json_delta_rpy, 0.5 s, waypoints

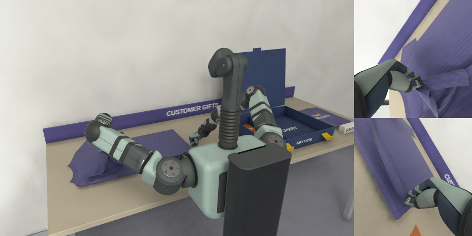R 577 -154 45, 1 1 -100, 94 34 1, 1, tips 13 31 106, 18 44 106, 3 44 106, -11 39 103. L 643 327 109, -1 -1 -100, -100 0 1, 0, tips 12 -30 105, 19 -40 105, 6 -41 105, -10 -38 103. Base. Camera -603 490 813, 84 -38 -40, -42 -91 -1

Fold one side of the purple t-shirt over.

{"right": {"position": {"x": 10.8, "y": -0.5, "z": -10.0}, "rotation": {"roll": 0.1, "pitch": 0.4, "yaw": -0.5}, "grip": 0.00, "thumb": {"thumb_x": 3.7, "thumb_y": 35.3, "thumb_z": -17.9}, "index": {"index_x": -2.4, "index_y": -19.6, "index_z": -9.5}, "middle": {"middle_x": 0.7, "middle_y": -9.6, "middle_z": -5.2}, "ring": {"ring_x": 0.4, "ring_y": -1.3, "ring_z": -0.6}}, "left": {"position": {"x": 38.1, "y": -1.0, "z": -40.0}, "rotation": {"roll": 0.3, "pitch": -0.3, "yaw": -0.2}, "grip": 0.01, "thumb": {"thumb_x": 4.2, "thumb_y": -33.5, "thumb_z": -16.8}, "index": {"index_x": -3.3, "index_y": 18.7, "index_z": -10.4}, "middle": {"middle_x": -1.5, "middle_y": 8.3, "middle_z": -5.2}, "ring": {"ring_x": 0.0, "ring_y": -0.6, "ring_z": -0.1}}, "base": {"forward": 0.0, "left": 0.1, "turn_left": 0.0}}
